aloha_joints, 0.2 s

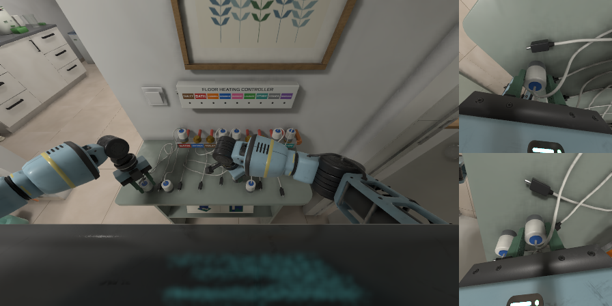R joints 71 8 -84 81 50 -96 131, 452 -33 30, 13 -22 -97, 86 51 0, 39. L joints 61 58 -70 93 84 -81 -104, 402 340 30, -18 -19 -97, 71 -70 0, 40. Torso joints 505. Base. Head 0 51. Camera 107 0 604, 63 0 -77, 0 -100 0
[1.069, 1.016, -1.213, 1.626, 1.469, -1.406, -1.812, 0.37, 1.242, 0.144, -1.473, 1.416, 0.870, -1.683, 2.287, 0.35, 0.505, 0.000, 0.000, 0.000, 0.000, 0.883]

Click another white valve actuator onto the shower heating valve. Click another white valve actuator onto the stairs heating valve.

[1.068, 1.016, -1.213, 1.625, 1.469, -1.406, -1.813, 0.00, 1.241, 0.144, -1.473, 1.415, 0.870, -1.683, 2.287, 0.00, 0.505, 0.000, 0.000, 0.000, -0.001, 0.881]
